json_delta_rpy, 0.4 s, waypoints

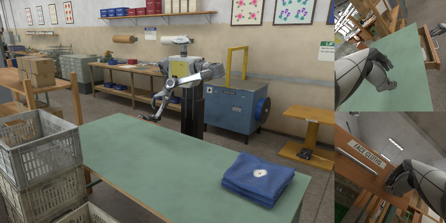R 393 -315 692, 91 0 -42, 42 0 91, 4, tips 17 41 134, 25 60 135, 7 62 136, -11 61 131. L 581 156 1010, 1 0 -100, -50 87 0, 42, tips 14 -22 134, 24 -79 135, 6 -80 135, -11 -80 131. Base. Camera 1885 1365 1600, -71 -62 -33, -65 76 -1

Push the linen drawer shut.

{"right": {"position": {"x": 43.1, "y": 1.3, "z": 0.1}, "rotation": {"roll": -0.4, "pitch": 0.2, "yaw": 0.3}, "grip": 0.13, "thumb": {"thumb_x": 0.3, "thumb_y": 0.0, "thumb_z": 0.0}, "index": {"index_x": 2.5, "index_y": 12.1, "index_z": 3.1}, "middle": {"middle_x": 0.7, "middle_y": 3.7, "middle_z": 1.7}, "ring": {"ring_x": 0.0, "ring_y": 0.7, "ring_z": 0.0}}, "left": {"position": {"x": 0.0, "y": 0.6, "z": 0.2}, "rotation": {"roll": 0.0, "pitch": 0.0, "yaw": -0.9}, "thumb": {"thumb_x": -0.5, "thumb_y": 0.7, "thumb_z": 0.0}, "index": {"index_x": -0.2, "index_y": -0.5, "index_z": 0.1}, "middle": {"middle_x": 0.0, "middle_y": 0.1, "middle_z": 0.0}, "ring": {"ring_x": 0.0, "ring_y": -0.2, "ring_z": 0.0}}, "base": {"forward": 0.3, "left": -0.1, "turn_left": 0.0}}
